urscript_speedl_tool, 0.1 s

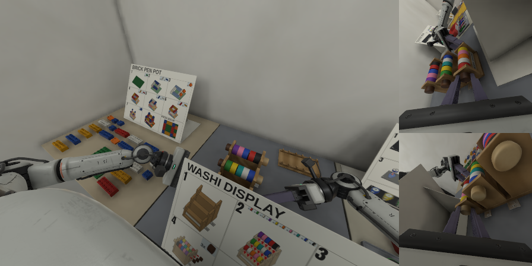R 184 453 197, -95 32 -4, 27 84 46, 31. L 43 453 281, 88 47 -6, -39 65 -65, 31. Base. Camera 514, 0 63 77, 100 0 0

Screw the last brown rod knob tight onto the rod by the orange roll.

speedl(in_tool([0.000, 0.000, 0.000, 0.00, 0.00, 0.00]), a=5) # right
rq_move(216) # right
speedl(in_tool([0.011, -0.009, -0.002, 0.03, 0.04, -0.01]), a=5) # left
rq_move(216) # left
set_base([0.000, 0.000, 0.00])
